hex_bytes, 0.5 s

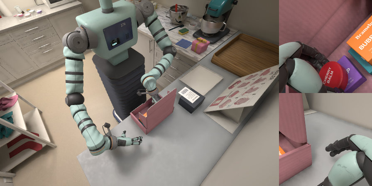R -87 702 245, 30 73 62, 92 -3 -40, 81, tips 13 -10 103, 18 89 104, 3 89 105. L 64 736 428, 0 100 0, -63 0 78, 46, tips 14 -9 104, 18 -68 105, 3 -67 105. Base. Camera 1676, -6 79 60, 100 7 0

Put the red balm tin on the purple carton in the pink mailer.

8008008008008008000008008008008008008008008008007FD7FE80780080080066F7EE89D80C80479F80E7FD7BF80C800800800
